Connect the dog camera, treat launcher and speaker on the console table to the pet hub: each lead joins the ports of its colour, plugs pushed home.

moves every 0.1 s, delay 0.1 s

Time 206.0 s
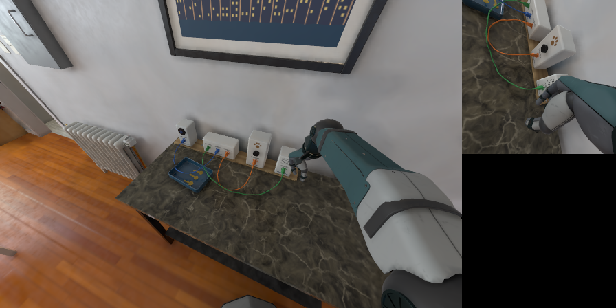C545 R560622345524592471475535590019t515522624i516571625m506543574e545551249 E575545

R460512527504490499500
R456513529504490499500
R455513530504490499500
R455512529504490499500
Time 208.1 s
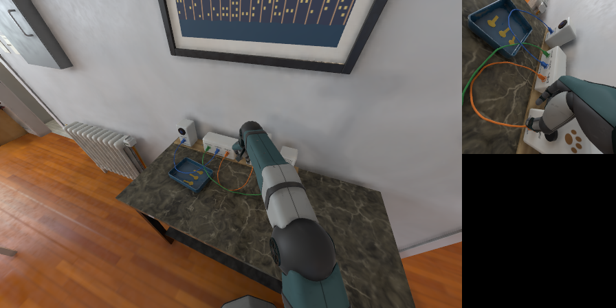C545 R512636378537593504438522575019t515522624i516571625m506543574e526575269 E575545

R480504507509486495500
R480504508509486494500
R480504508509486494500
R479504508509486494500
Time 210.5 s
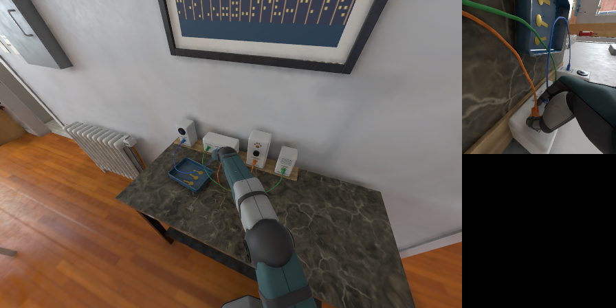C545 R489651399542563565410523537014t515527624i516568625m506543574e516589274 E575545

Rt500504500i500496500
Rt500504500i500496500
Rt500504500i500495500
Rt500504500i500495500
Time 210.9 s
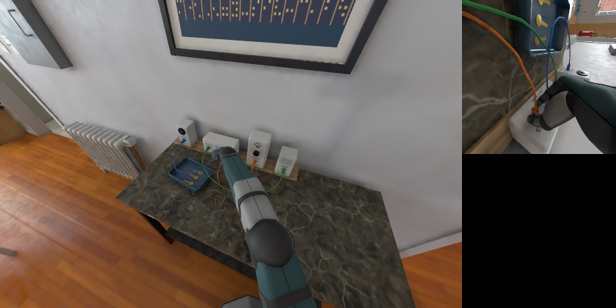C545 R489651399542563565410522537008t515530624i516564625m506543574e516589274 E575545

Rt500499500i500495500
hold
Rt500507498i501494498
Rt501515496i502488495m500500497
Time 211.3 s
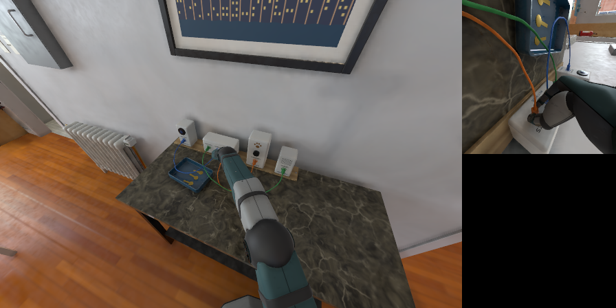C545 R489651399542563565410523537006t515530625i516560626m506543574e516589274 E575545

Rt501512497i501491497
Rm501500497
Ri501491497m501500497
Rt501511497i502490497m500500497
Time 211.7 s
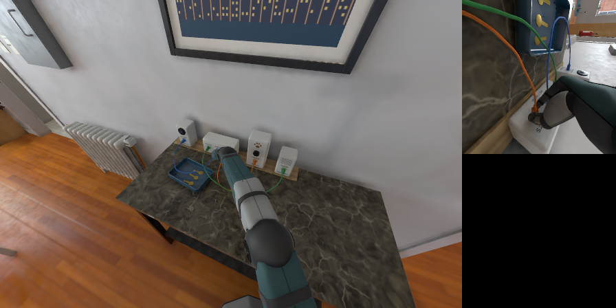C545 R489651399542563565410523537003t515533624i516559625m506543571e516589274 E575545

Rm500500497
Rt501514495i502487495m500500497
R501499500t502521492i503480491m500500497
R503499500t502522492i503479491m500500497
R504499501500501500500t502523491i504479490
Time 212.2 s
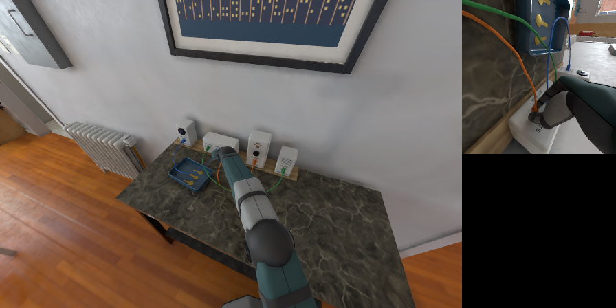C545 R489651399542563565410523537001t515534624i516558625m507543566e516589274 E575545

R504499503t503525490i505477490m500501498
R504499504t503527488i505474487
R504500505t503530486i505472486
R505500505t503531485i506471485m500501499
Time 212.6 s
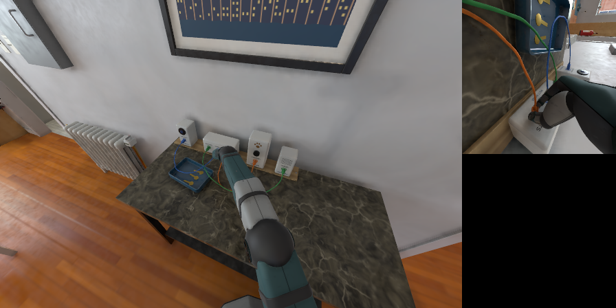C545 R490651400543563565410523537001t516535624i516557624m507544564e517590274 E575545

R505499506
R506499506t501530486i505471485
R506499506501501501500
hold
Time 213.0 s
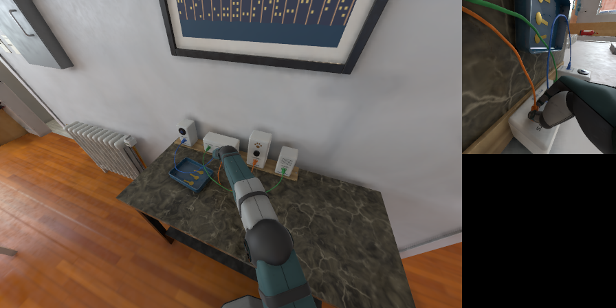C545 R490651400543563565410523537001t518536624i516558625m507545563e517591275 E575545

hold
R503499503
R502499500501500500500
R501499499
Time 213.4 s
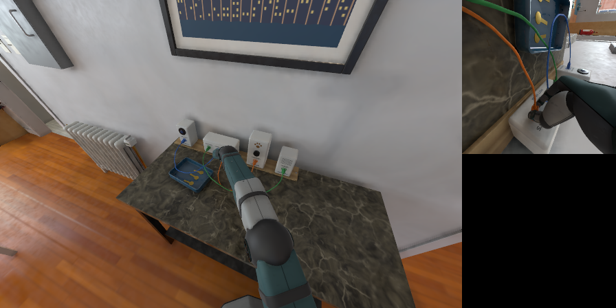C545 R490651400543563565410522537001t518536624i517558625m507545563e517590275 E575545

R499499498500499500500
R499499498
R500499498500500500500t503530486
R500499498
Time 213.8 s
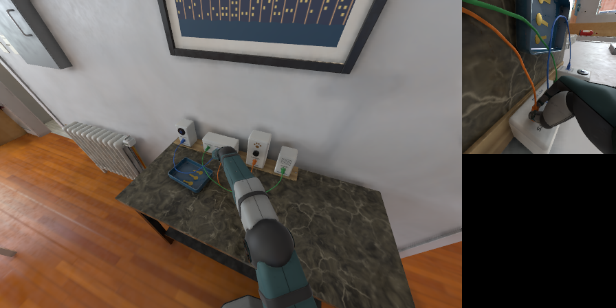C545 R489651399542563565410523537000t516536623i516558625m507545563e516589274 E575545

R499499498
hold
hold
Rt502523490i504477489
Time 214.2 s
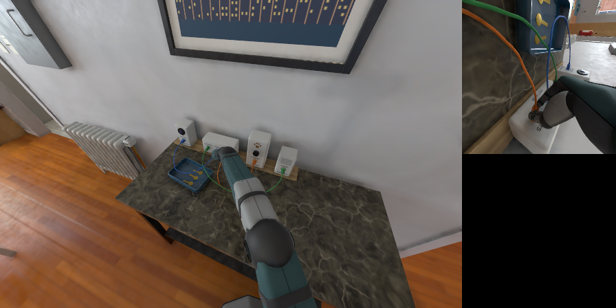C545 R489651399542563565410522537001t517536624i516558625m507545563e516589273 E575545

Rt500508497i501492497
Rt500499500i499501500
R499499498t500497500i499503500
R500499499t501496500i500505500
